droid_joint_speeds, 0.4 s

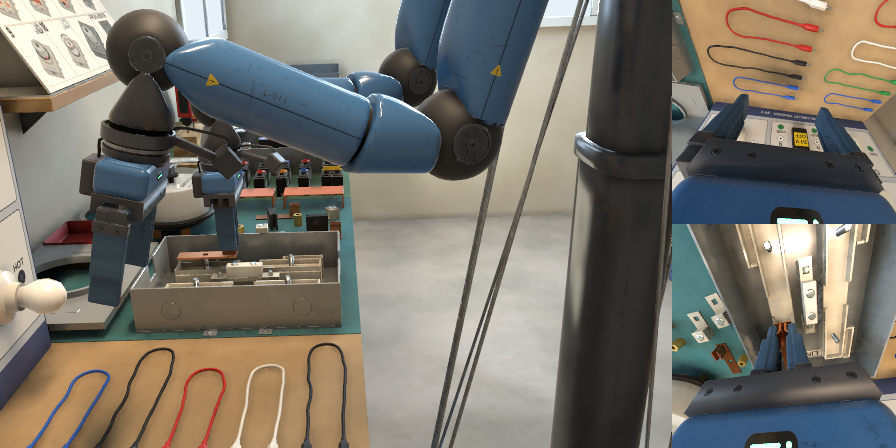R joints -19 11 84 0 -95 20, 480 -73 85, 0 0 -100, 0 100 0, 14. L joints 11 10 106 0 -101 -11, 525 305 203, 24 5 -97, -1 100 5, 94. Torso joints 845. Base. Camera 303 926 475, 0 -94 -35, -100 1 -3

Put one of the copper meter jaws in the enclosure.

[0.00, 0.01, -0.13, 0.00, 0.12, 0.00, 1.00, 0.00, 0.00, 0.00, 0.00, 0.00, 0.00, 0.00, 0.000, 0.000, 0.000, 0.000]
